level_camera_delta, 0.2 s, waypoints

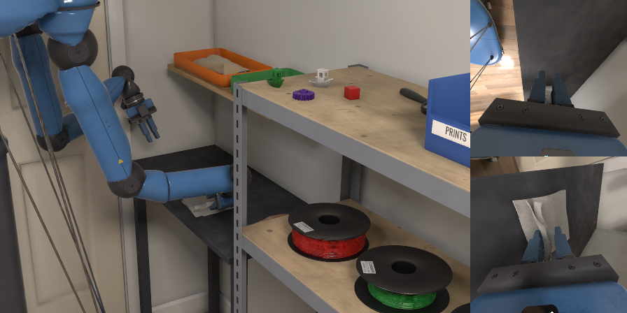R -67 868 1859, -34 65 68, -29 -76 58, 26. L -278 754 2127, 42 90 -15, 82 -30 48, 17. Base. Camera 899, 0 36 93, 100 0 0

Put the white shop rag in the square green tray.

R502499497500500500500 L500500500 B500500500
